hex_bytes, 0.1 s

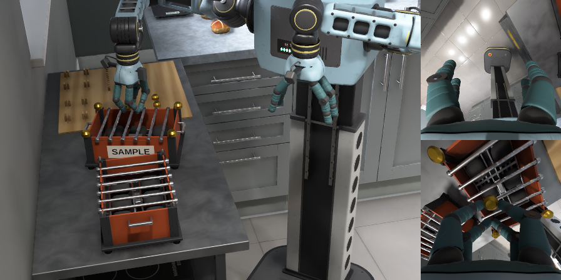R -240 787 1501, -1 100 1, 52 0 85, 20, tips 19 -18 131, 19 18 131, -19 6 130, -19 -6 130. L 181 664 1225, 0 100 0, -87 0 49, 112, tips 19 66 131, 19 -66 131, -19 -66 131, -19 66 131. Base. Camera 960, -2 51 86, 100 4 0

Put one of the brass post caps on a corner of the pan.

6F977C8297FE7FB777F3A800800800800800800800800800800800800800800800800800800000800800800800800800800800800800800800800800800
